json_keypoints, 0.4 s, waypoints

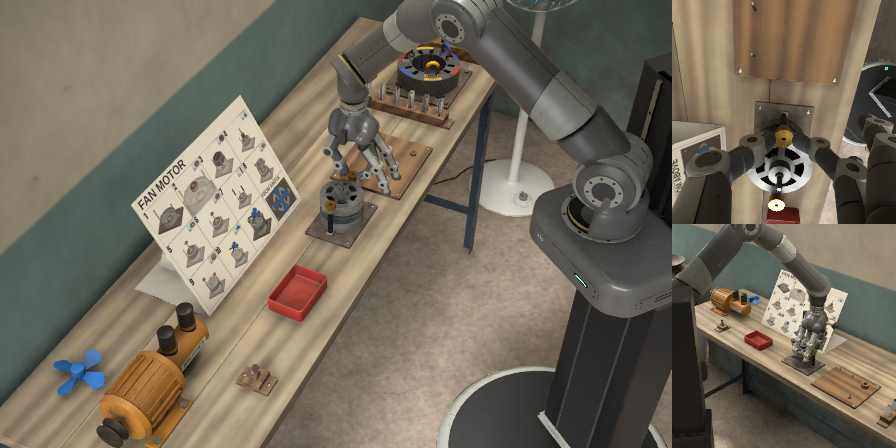R 312 -537 112, 0 0 -100, -65 76 0, 19, tips 0 -22 175, 30 97 176, 0 20 178, -30 95 176. Base. Camera 1038 910 1442, -31 -66 -68, -90 43 -1
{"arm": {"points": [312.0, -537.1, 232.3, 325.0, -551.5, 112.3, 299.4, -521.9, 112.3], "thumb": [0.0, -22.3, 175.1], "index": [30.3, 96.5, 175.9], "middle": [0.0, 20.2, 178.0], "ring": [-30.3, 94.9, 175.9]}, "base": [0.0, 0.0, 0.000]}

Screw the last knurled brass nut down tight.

{"arm": {"points": [311.9, -538.1, 231.9, 351.0, -582.6, 111.9, 273.1, -493.2, 112.0], "thumb": [0.0, -75.7, 181.4], "index": [30.3, 118.7, 161.8], "middle": [0.0, 73.4, 183.2], "ring": [-30.3, 115.5, 164.7]}, "base": [-0.1, 0.0, 0.000]}
